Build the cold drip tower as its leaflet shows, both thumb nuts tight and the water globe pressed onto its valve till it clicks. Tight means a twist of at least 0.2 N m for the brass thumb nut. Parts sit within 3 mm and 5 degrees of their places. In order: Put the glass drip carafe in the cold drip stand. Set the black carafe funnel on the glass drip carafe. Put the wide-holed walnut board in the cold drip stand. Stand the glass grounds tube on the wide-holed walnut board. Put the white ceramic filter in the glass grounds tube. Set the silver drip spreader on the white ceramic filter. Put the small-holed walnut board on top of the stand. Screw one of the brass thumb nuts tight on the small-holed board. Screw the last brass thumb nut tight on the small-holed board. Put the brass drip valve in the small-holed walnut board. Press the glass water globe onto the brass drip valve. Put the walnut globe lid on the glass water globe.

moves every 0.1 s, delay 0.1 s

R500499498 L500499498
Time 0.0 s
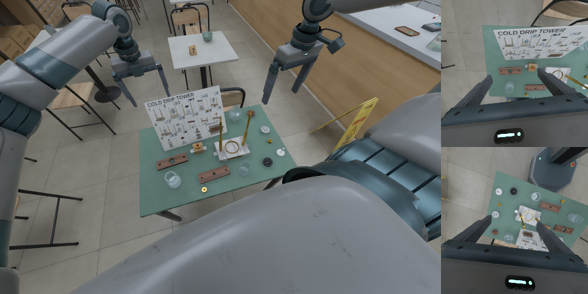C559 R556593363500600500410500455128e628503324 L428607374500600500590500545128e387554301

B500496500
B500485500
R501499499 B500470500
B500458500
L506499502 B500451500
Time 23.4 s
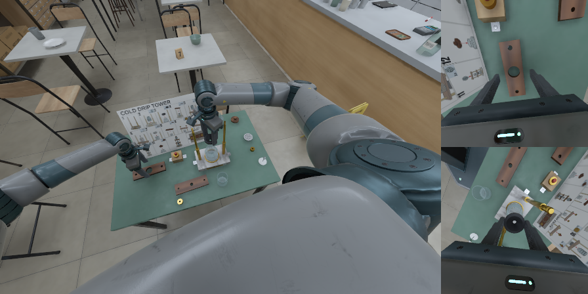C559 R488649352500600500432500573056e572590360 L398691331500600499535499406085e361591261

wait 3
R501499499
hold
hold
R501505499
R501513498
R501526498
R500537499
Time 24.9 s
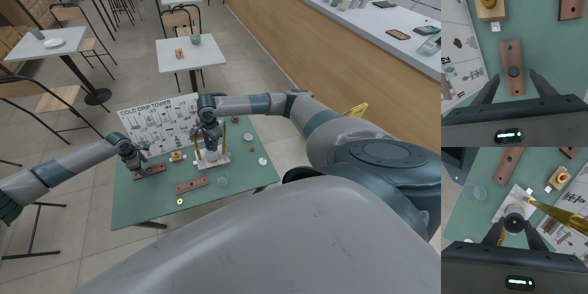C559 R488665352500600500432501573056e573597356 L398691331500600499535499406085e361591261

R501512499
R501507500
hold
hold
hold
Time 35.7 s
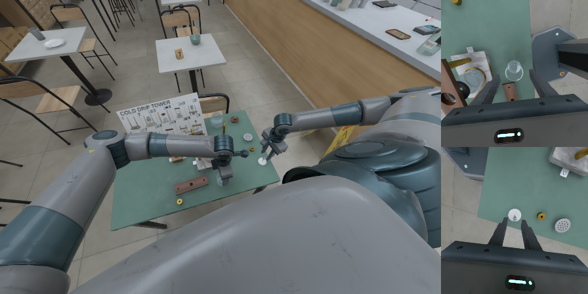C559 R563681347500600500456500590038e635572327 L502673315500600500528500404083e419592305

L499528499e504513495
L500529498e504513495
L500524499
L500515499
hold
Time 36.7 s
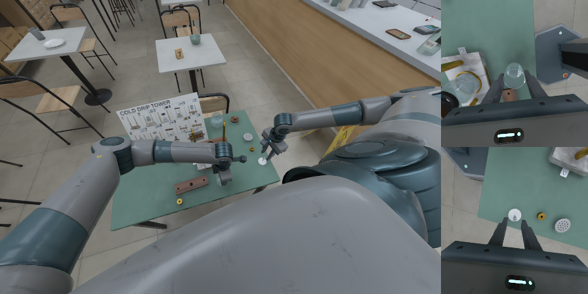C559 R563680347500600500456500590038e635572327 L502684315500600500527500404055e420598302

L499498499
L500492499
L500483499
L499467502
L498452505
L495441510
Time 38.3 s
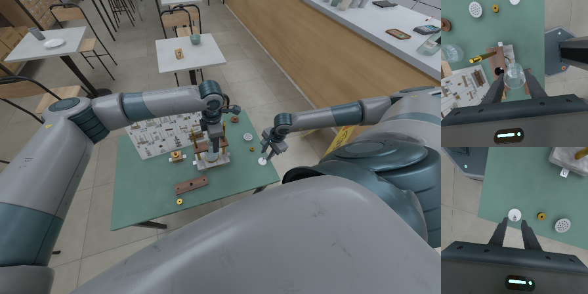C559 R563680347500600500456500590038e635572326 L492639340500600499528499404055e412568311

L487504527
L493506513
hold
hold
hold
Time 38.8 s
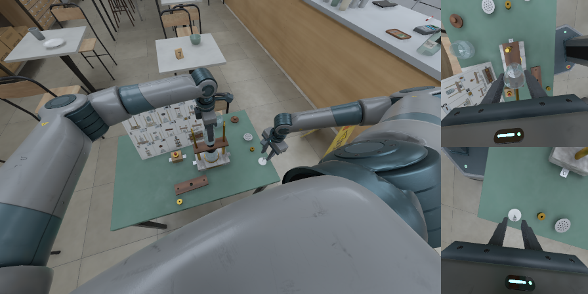C559 R563680347500600500456500590038e635572326 L487639352500600499528499404055e413567311

hold
L500504499
L501509499
L501513499
L501514499
L500515499
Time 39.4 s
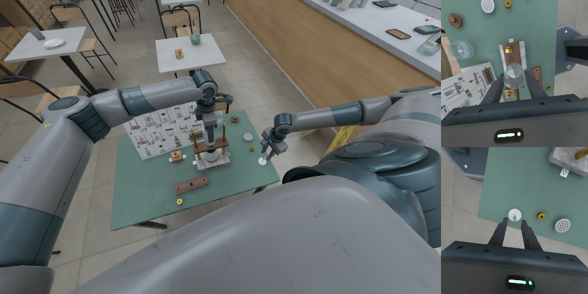C559 R563680347500600500456500590038e635572326 L487641352500600499528499404055e413569311

L499515499
L499514499
L499512499
hold
L500503499
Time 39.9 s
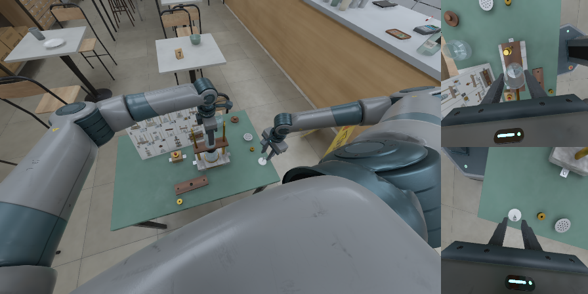C559 R563680347500600500456500590038e635572326 L487647352500600499528500404055e414572310

hold
hold
R500503499 L500501499500500500515
R500507499
R499515499
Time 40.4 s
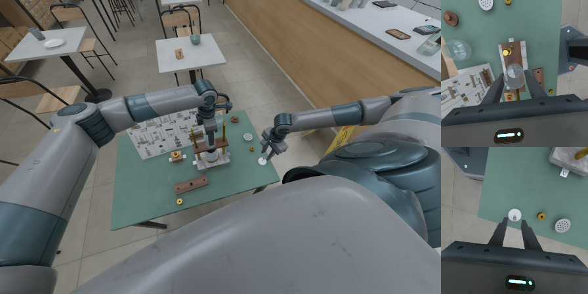C559 R563681347500600500456500590038e635572327 L487648353500600500528500404063e414573310

R499520499
R499520499
R499515499 L499499498
R500509499
R500504499
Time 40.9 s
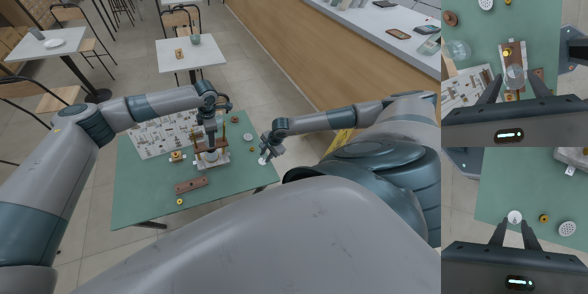C559 R563687347500600500456500590038e633576327 L487649352500600500528500404070e414573310

hold
R500500499500500500462
R500499499
hold
hold
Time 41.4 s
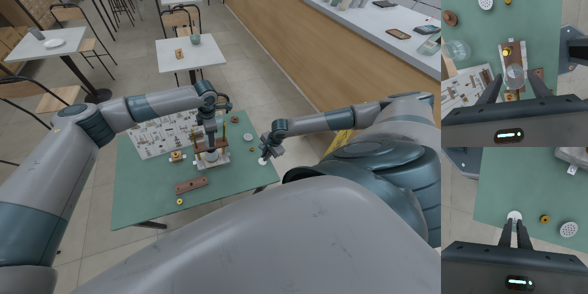C559 R563689347500600500456500590011e633577327 L487649352500600500528500404070e414573310

R499497499 L500497499
R498491501 L500490499e501492502
R496482504 L498480499
R489469513 L487469498
R480457521e493490513 L473462496500499500505
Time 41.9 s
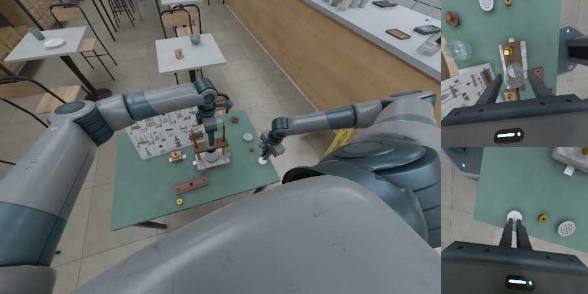C559 R562686347500600500456500590011e633576327 L487645352500600500528500404070e413571310

R469448523 L454470490
R460444519 L441483481500499499503
R455442508 L438501468500498499500
R452442499 L442514457500498500504e441508467
R450444489 L452526448e448514466
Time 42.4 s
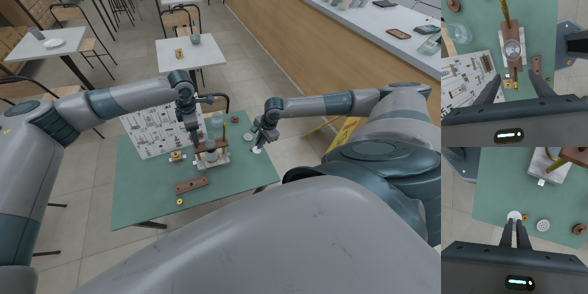C559 R549666355500600500456500590011e629574333 L469638346500600500529500404083e397566305

R450446483 L462534442499498500500
R449449478 L471541440499498500500
R447450476 L478545440
R445452476 L483550442
R444454477 L486554445500499500500
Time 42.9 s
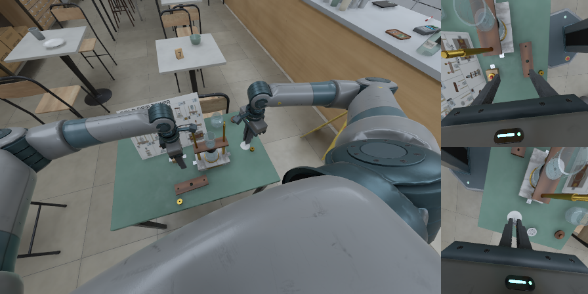C559 R530646348500600500456500590011e616577344 L455653325500600500531500405082e379574291

R441456481e431505539 L487558450500498500500
R439457486e427492540 L488558456
R437460495e426481538 L490550466
R436464505e429468535 L491538476
R437471517e436469528 L494523486
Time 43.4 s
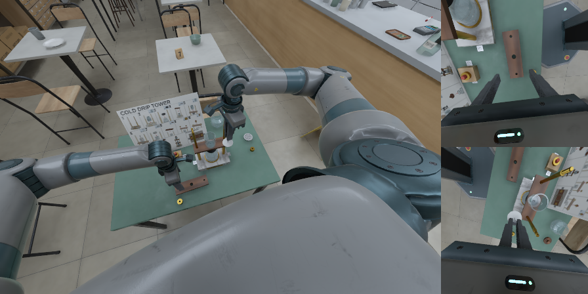C559 R506629343500600500456500590011e591577359 L451674308500600500533500406082e373589279

R442480526
R457494525 L499504497
R474505518
R488508510
hold
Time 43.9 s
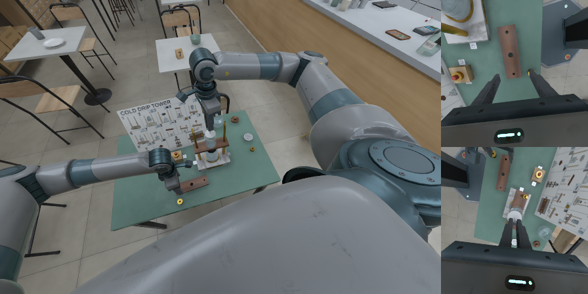C559 R489625351501600499456501590011e571570367 L450679306500600500533500406082e373592276

hold
hold
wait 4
L501499500
hold
hold
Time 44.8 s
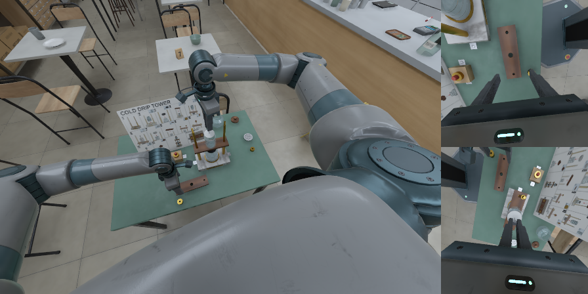C559 R488626352500600500456500590011e570571367 L450679306500600500533500406082e373592276

hold
R500505499
R501511499
R501515499
R501517499
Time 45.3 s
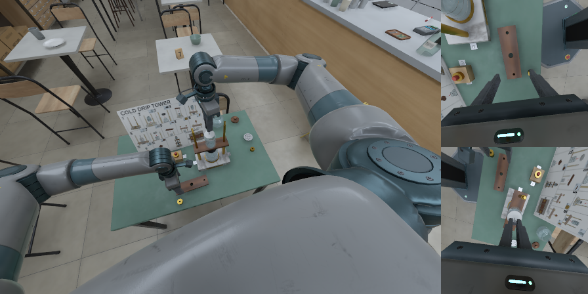C559 R488628352500600499456500590011e570572367 L450679306500600500533500406082e373592276

R500520499
R500524498
R500528499
R500530498
R500529498
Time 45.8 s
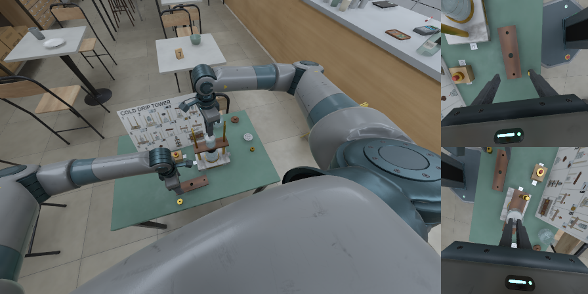C559 R488637352500600499456501590011e571576365 L450679306500600500533500406082e373592276

R500526498
R500521499
R500516499
R500510498
hold
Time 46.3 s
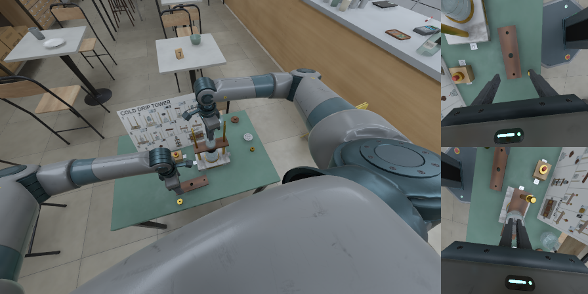C559 R488647352500600499456501590011e572582363 L450679306500600500533500406082e373592276

hold
R500500499
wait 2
R500500499500500500510
R500500499500500500507
hold
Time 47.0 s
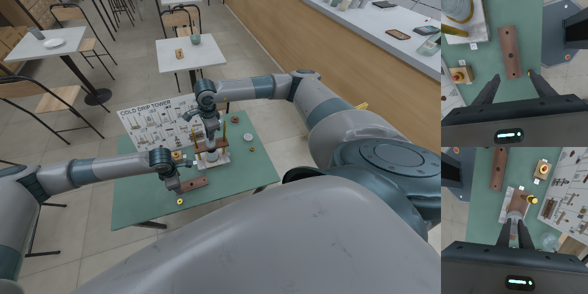C559 R488648352500600500456500590021e572582363 L450679306500600500533500406082e373592276

hold
R500496499
R500492499
R500486499
R500480499
R499475500
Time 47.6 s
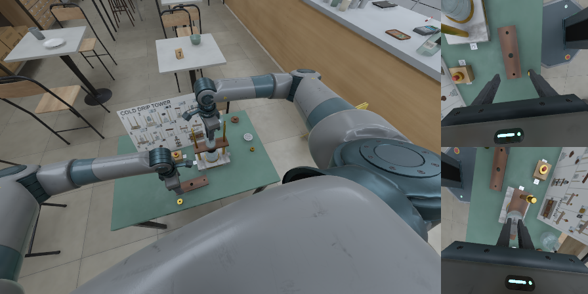C559 R488646352500600500456500590018e572582363 L450679306500600500533500406082e373592276

R499474503
R498475515500500500505
R497478532
R498486549500500500519
R501497561
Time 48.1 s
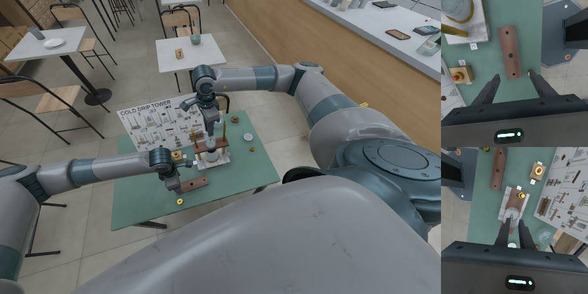C559 R487637356500600500456500590023e571577365 L450679306500600500533500406082e373592276

R508510565501500500512
R517522563
R527531556501500500512
R536539547
R544543536501500500510
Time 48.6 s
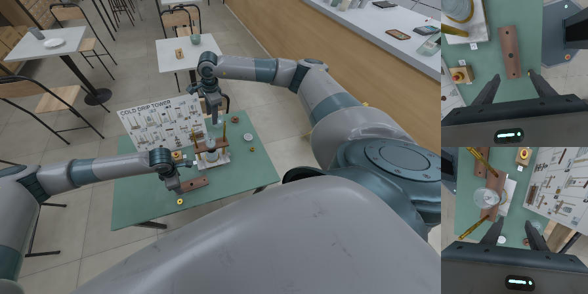C559 R491641380500600499456501590061e575575365 L450679306500600500533500406082e373592276

R550546526
R553547516501500500509
R555547508
R557546502501500500505
R558546497e540507480
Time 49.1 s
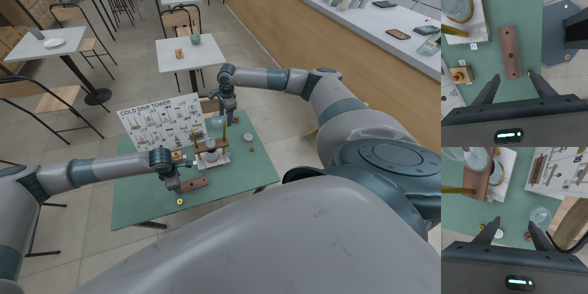C559 R509659391500600499456501590080e587580359 L450679306500600500533500406082e373592276

R558545493
R558545491
R556545492
R554545494
R547540497
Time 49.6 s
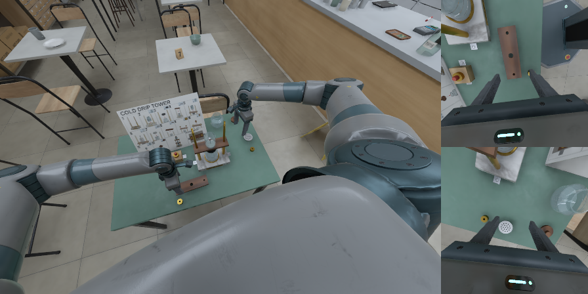C559 R531677389500600500456500590085e603583351 L450679306500600500533500406082e373592276

R536532500
R523522501
R512512501
hold
hold
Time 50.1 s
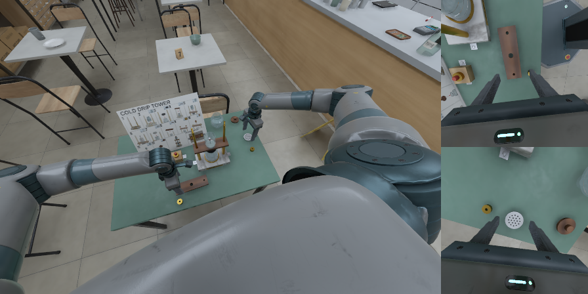C559 R545690389500600500456500590085e609585346 L450679306500600500533500406082e372592276

hold
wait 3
R498498499
hold
hold
hold
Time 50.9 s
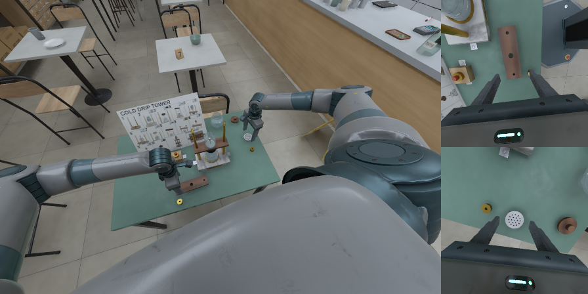C559 R545690389500600500456500590085e609585346 L450679306500600500533500406082e372592276

hold
R500505499
R501512499
R501519498
R501520499
R501515499
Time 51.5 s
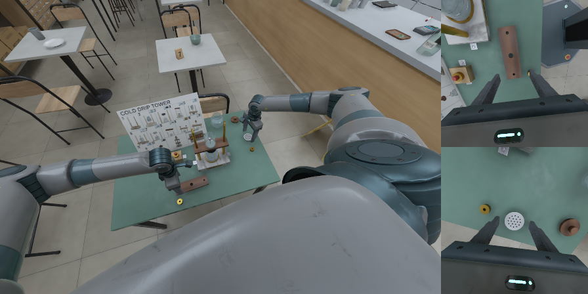C559 R545694389500600500456500590085e608587346 L450679306500600500533500406082e372592276

R500508499
hold
R499500499500500500460
R500499499500500500460
R500499499500500500472
